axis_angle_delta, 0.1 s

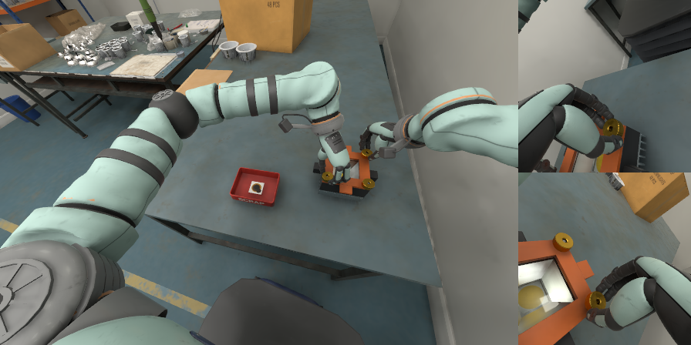R 584 -89 89, 0 0 -100, 88 47 0, 21, tips 12 22 104, 18 57 105, 3 56 104. L 482 -4 88, 0 0 -100, 62 79 0, 21, tips 12 -23 104, 18 -57 105, 3 -56 104. Base. Camera 215 31 465, 49 29 -82, 36 -92 -11

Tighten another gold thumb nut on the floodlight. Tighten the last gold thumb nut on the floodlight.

right position: 0.1 -0.1 0.3; rotation: 0.00 0.03 1.00 20.3; gripper: 2.4; thumb: 0.1 0.0 -0.1; index: 0.0 0.2 0.0; middle: 0.0 0.2 0.0
left position: 0.0 0.0 0.3; rotation: 0.01 0.00 1.00 20.8; gripper: 2.3; thumb: 0.0 0.0 0.0; index: 0.0 -0.2 0.0; middle: 0.0 -0.3 0.0
base: 0.0 0.0 0.0
